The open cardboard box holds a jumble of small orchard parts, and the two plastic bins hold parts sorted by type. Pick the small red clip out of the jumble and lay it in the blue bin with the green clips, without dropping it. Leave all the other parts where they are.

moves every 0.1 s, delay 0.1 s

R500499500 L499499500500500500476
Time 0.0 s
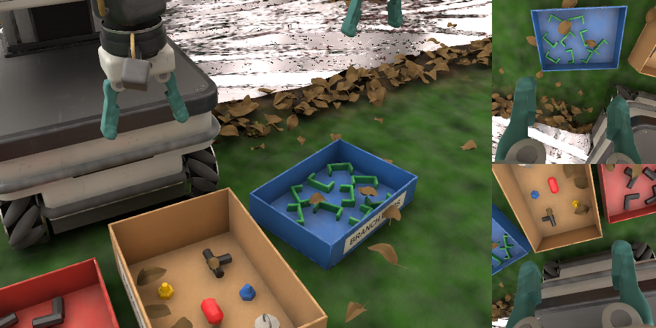C536 R472579379500600500410500456072e433465407 L551569434500600500410500456072e507456456

R499499500 L497501497
R497499499 L492504493
R495499498 L484510485
R494499498 L476516476499500499500
R494500497 L470521470
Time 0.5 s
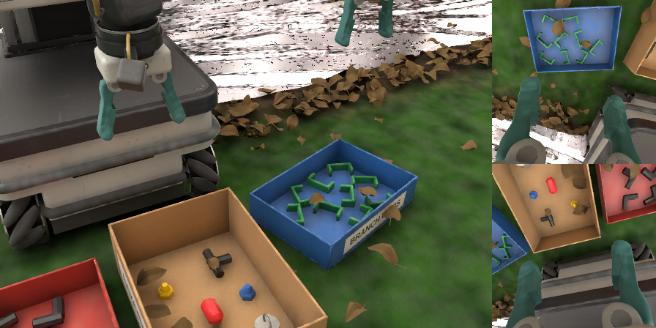C536 R471579379500600500410500456072e432464407 L545573428500600500410500456048e507457452

R494500497 L466524467499500499500
R493499497 L466525466498500499500
R493499497 L466525467
R492499496 L466526468498500500500
R492499496 L466527468498499499500
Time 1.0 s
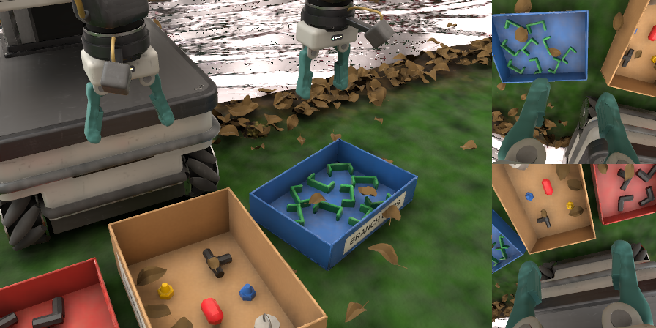C536 R467579377500600500410500456072e430464406 L527587411501600498410500456048e504464437

R492499496 L467529468498500499500
R492500496 L468529468498500499500
R492500496 L468530468498500499500
R491499496 L469531469498500499500
R491499496 L470533470498500499500
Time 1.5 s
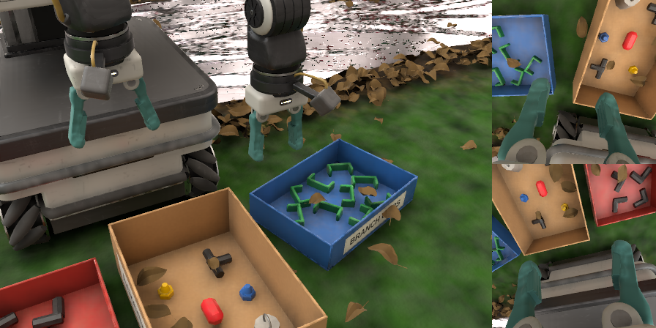C536 R463579375500600500410500456072e428463405 L510604395503600496410500456048e496478420

R492499496 L471534471
R492499497 L472536472498500499500
R492499497 L473537473
R492500496 L475540474498500500500
R493500496 L478541476498500500500
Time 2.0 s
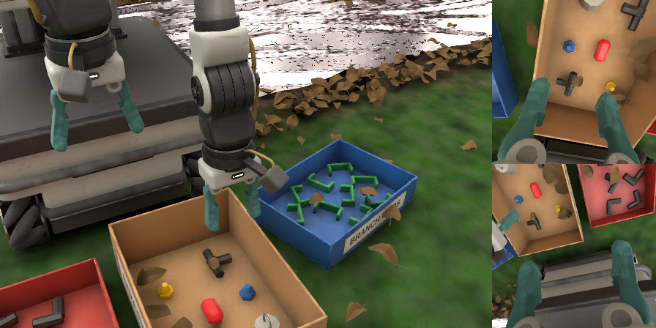C536 R459579373500600500410500456072e426462403 L495624381504600494410500456048e484498408

R493499497 L483542479
R493499497 L487541483
R494499497 L492536488
R494499497 L495531492
R495499498 L498522495
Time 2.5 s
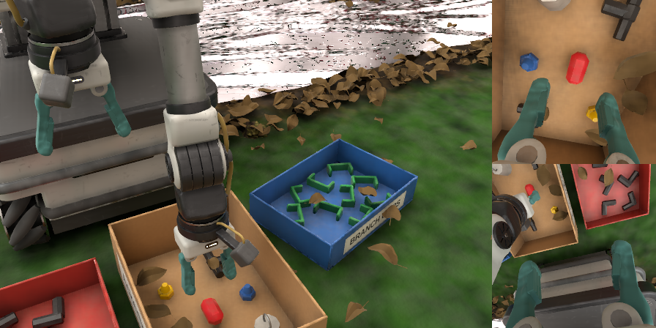C536 R455579371500600500410500456072e425461402 L488644373504600493410500456048e478520407

R496500498 L500514497
R497499499 L501506499
L501502500
hold
hold
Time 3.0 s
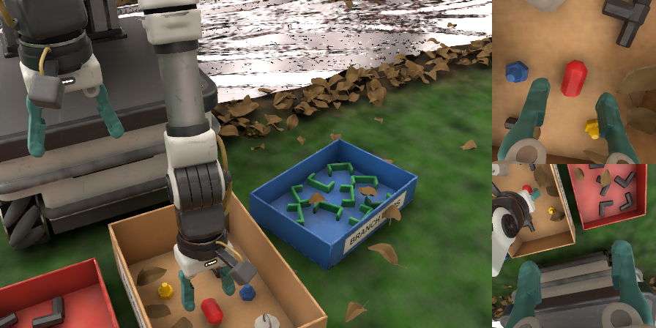C536 R454579371500600500410500456072e424461402 L488648372504600492410500456048e478525408

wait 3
L501498500
hold
hold
L500500499
L500505498500501500500
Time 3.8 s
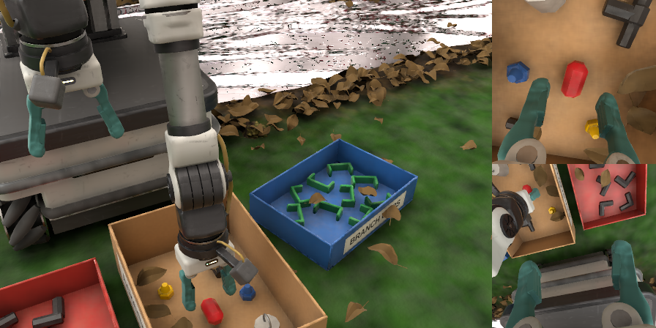C536 R454579371500600500410500456072e424461402 L489648372504600492410500456048e478525408

L501510498500503499500
L501514498
L501513499499502500460
L501509499499501500460
L500505499500500500460
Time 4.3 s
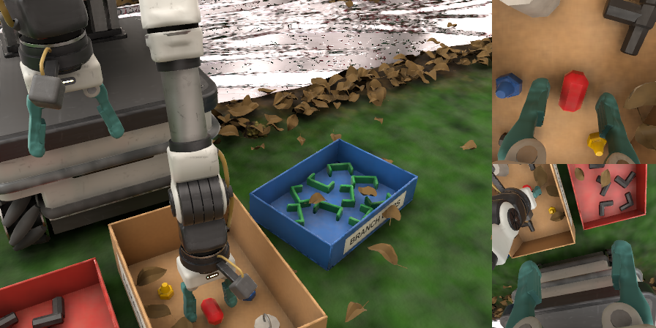C536 R454578371500600500410500456072e424461402 L489654371504600492409500459048e478532410

L500501499500500500500
L500500501500500500468
hold
hold
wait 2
L500494500
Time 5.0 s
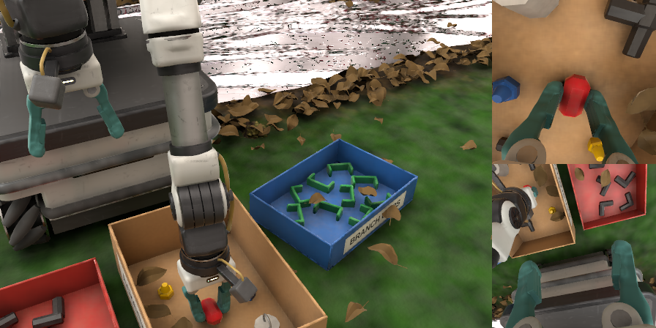C536 R454579371500600500410500456072e424461402 L489655371504600492409500459022e478533410

L501486500
L502473501
L504463504
L508455508
L513452513
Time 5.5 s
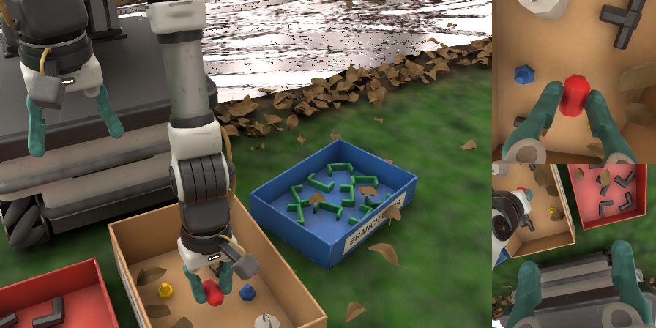C536 R454579371500600500410500456072e424461402 L491640373504600491409500459022e480516406

L521455520
L528462527
L534474532501499500500
L538484535
L540495537
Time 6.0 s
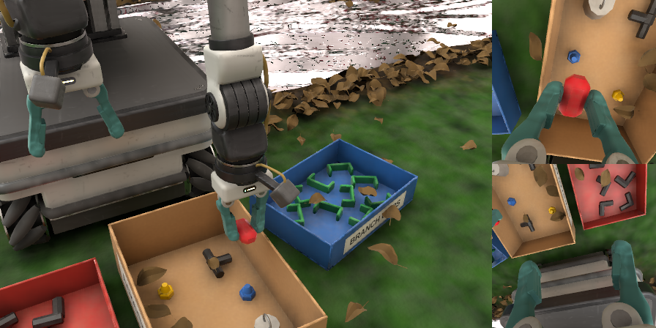C536 R454579371500600500410500456072e424461402 L506624386504600492409500458022e494497411

L540502538
L539509537500499500500
L538513537
L537518535500499500500
L534520532
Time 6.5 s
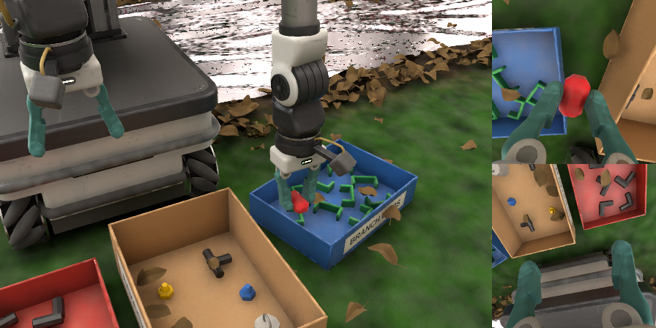C536 R454578371500600500410500456072e424461402 L527629405504600492410500457022e515501423

L528521527
L522519521
L514515513
L507510506
R499499500 L502505502
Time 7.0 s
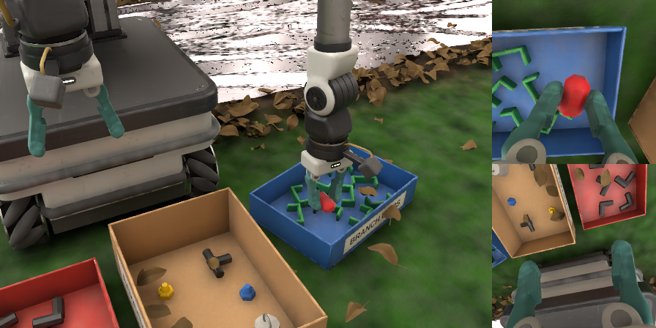C536 R454578371500600500410500456072e424461402 L537639414504600492410500457022e524510431

hold
hold
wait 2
L500508499
L501518498
L501525499
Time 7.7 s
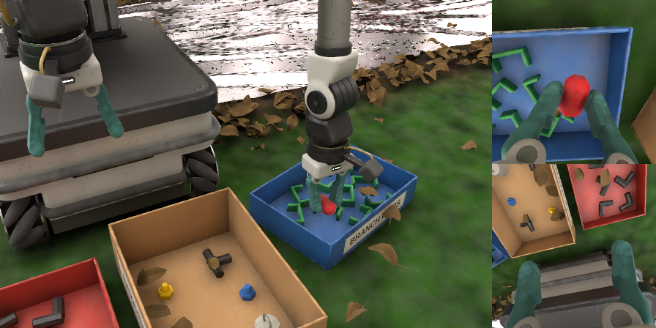C536 R454578371500600500410500456072e424461402 L537642414504600492410500457022e524515431

L500527500
L499524500500499500500
L500518500
L500511500
L500505500
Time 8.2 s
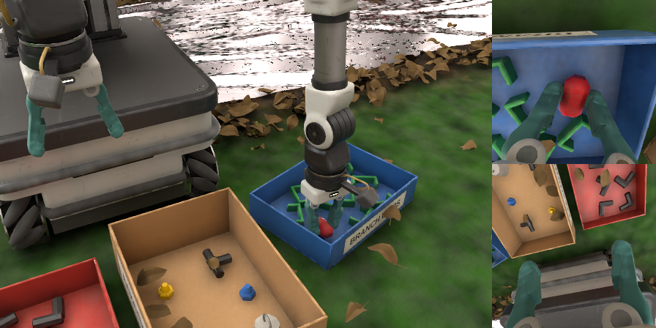C536 R454578371500600500410500456072e424461402 L537654414503600493410500456022e523527432

hold
hold
hold
L500499500500500500516
hold
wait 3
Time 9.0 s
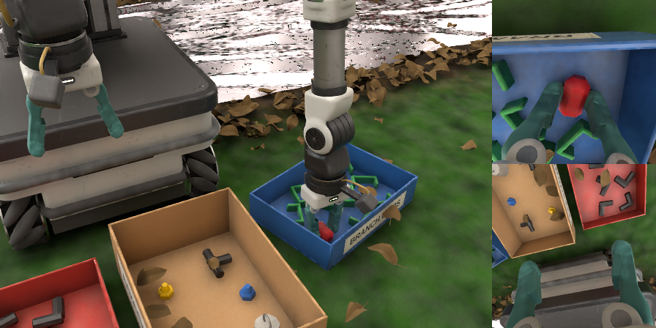C536 R454578371500600500410500456072e424461402 L537655414504600493410500456028e523527432

hold
L499496500
L499491500
L500482500
L501471500
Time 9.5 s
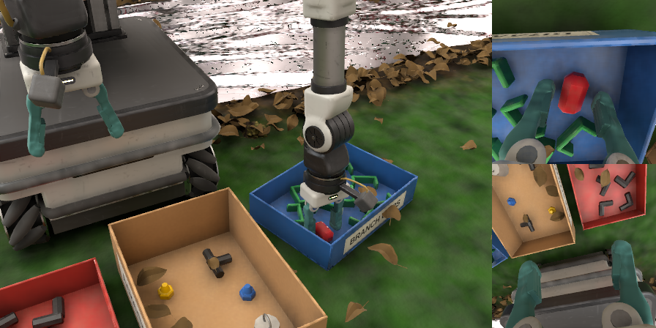C536 R454578371500600500410500456072e424461402 L537653414504600493410500456038e523523432

L500460501
L498453502
L495451504500500500534
L493454506
L492464507
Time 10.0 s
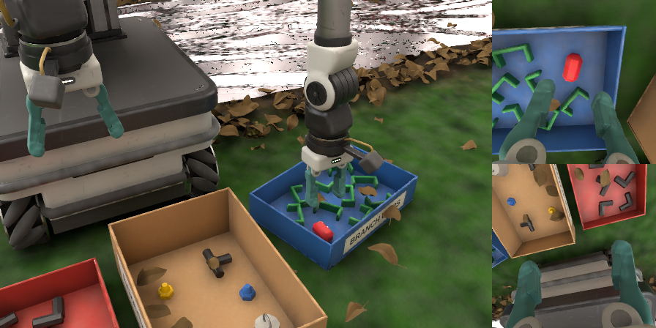C536 R454578371500600500410500456072e424461402 L536631415504600492410500456038e523500431

L493476506
L496488504
L498495502
hold
hold
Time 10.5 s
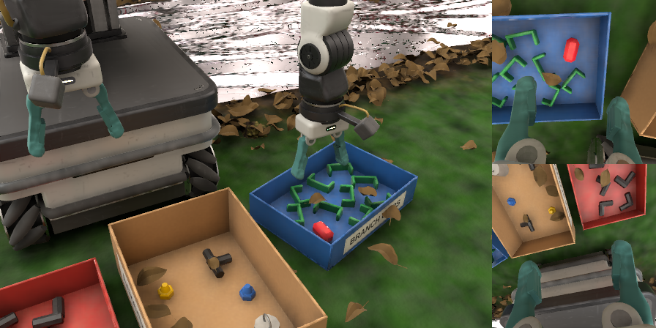C536 R454578371500600500410500456072e424461402 L533622417504600492410500456072e522494432

hold
hold
hold
hold
hold
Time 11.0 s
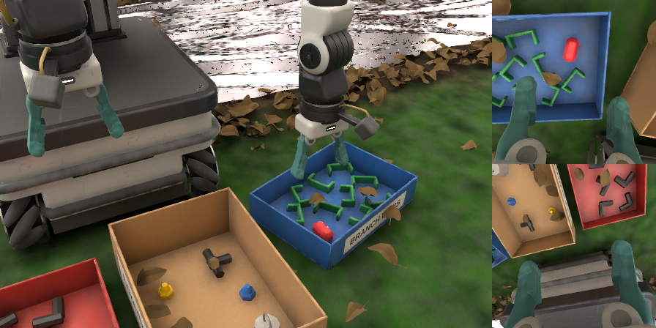C536 R454578371500600500410500456072e424461402 L533623417504600492410500456072e522494432

hold
hold
hold
hold
hold
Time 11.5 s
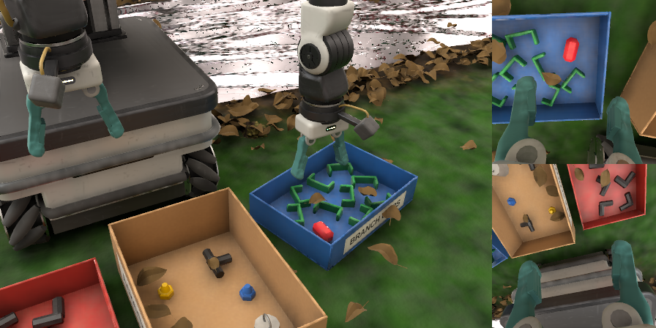C536 R454578371500600500410500456072e424461402 L533623417504600492410500456072e522494432

done
